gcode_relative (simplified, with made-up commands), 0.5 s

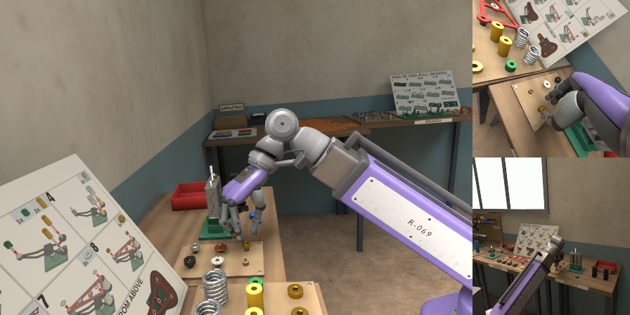R 511 -183 870, 0 0 -100, 98 22 0, 23, tips 15 29 122, 24 67 123, 6 66 123, -9 32 78, -18 31 69. Base. Camera 632 365 1181, -20 -94 -26, -97 23 -9

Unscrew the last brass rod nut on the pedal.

G91 G1 X-0.2 Y-58.6 Z87.1 A0.0 B0.0 C-16.5 S22.7
